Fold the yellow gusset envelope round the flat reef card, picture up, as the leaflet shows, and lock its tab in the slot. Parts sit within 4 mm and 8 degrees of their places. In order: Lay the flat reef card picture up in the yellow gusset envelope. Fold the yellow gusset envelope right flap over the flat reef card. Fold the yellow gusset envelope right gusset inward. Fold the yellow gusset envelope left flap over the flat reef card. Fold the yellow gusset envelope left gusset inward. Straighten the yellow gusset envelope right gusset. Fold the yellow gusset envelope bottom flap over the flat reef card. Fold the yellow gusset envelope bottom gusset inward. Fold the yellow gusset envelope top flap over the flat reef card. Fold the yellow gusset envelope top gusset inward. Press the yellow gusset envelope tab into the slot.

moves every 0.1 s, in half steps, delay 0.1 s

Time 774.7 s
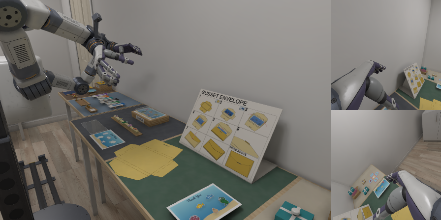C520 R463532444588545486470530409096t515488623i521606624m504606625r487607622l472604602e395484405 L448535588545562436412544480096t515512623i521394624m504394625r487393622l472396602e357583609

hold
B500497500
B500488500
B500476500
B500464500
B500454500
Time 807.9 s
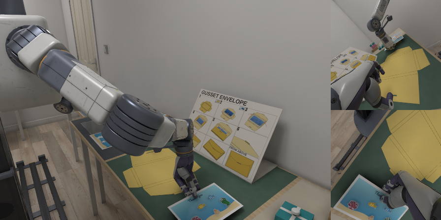C520 R519630399541567438463574555006t515531625i521553626m504553626r487554622l472555610e483544350 L473618477521596481429528564037t515489613i515417614m506456574r490460566l479461560e369585524

Rt502521493i499494497r500498499
Rt502520494i500494497
Rt502518495i500494497
Ri500494497
hold
R500500500500500500500
R498494501490500495500
R500486503482500489500
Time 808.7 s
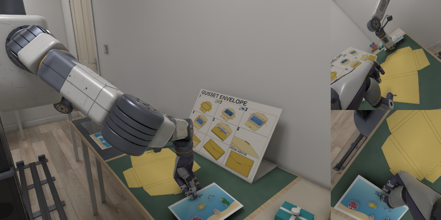C520 R519630399542566438463575555005t514533625i521552626m504552624r487554621l472550609e483544350 L473618477521596481429528564037t515489613i515417614m506456574r490460566l479461560e369585524

R498480504473500484500
R498476504468500477500
R497472505468500477500t502517494i500495498
R498472504472500482500t502516494i499493497m500497499l500498500
R500480503482500489500
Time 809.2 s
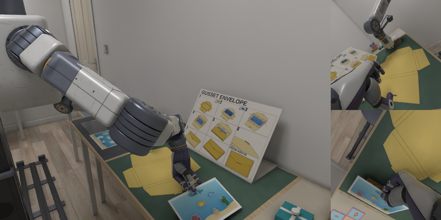C520 R519623399550543425477590536000t515539624i521550625m504552624r487553621l472550609e485548357 L473618477521596481429528564037t515489613i515417614m506456574r490460566l479461560e369585524

hold
hold
hold
R504480520500522500500
R509460542500546500500
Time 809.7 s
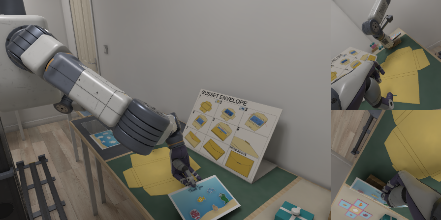C520 R519621399552534422481594529000t515539624i520549625m504552624r487553621l472548609e486549359 L473618477521596481429528564037t515489613i515417614m506456574r490460566l479461560e369585524

R514458556500562500500
R514470556498568501500
R516484552498570501500
R516494547500570500500e514508575
R516498541500570500500t502513496i500495498m500497499e517492567
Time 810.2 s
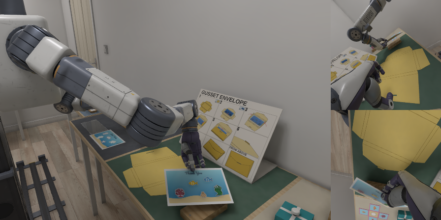C520 R520613411505534406498594534000t515539624i520549625m504552624r487553621l472548609e490554377 L473618477521596481429528564037t515489613i515417614m506456574r490460566l479461560e369585524

R518498537502570499500e515490561
R517500530502570499500e509494550
R514502522499568498500
R511500517499570498500
R507500515500570500500
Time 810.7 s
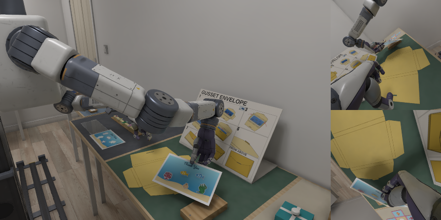C520 R522612421448534422519594528000t515538624i521549625m504551624r487553621l472548609e493553392 L473618477521596481429528564037t515489613i515417614m506456574r490460566l479461560e369585524

R505500512500570500500
R501500507500568500500
R495500504500570500500
R491500502500570500500i500496498m501496498
R486500502499570498500
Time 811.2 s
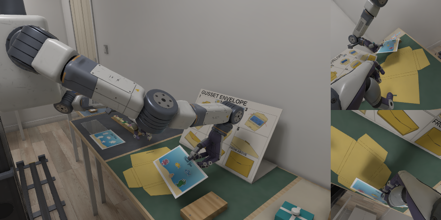C520 R521612425411534468532594512000t515538624i521549625m504551624r487553621l472548609e492554391 L473618477521596481429528564037t515489613i515417614m506456574r490460566l479461560e369585524

R482500500499570498500
R474502501500572500500e462522406
R469502500500570500500
R464506501500570500500
R460510502500572500500
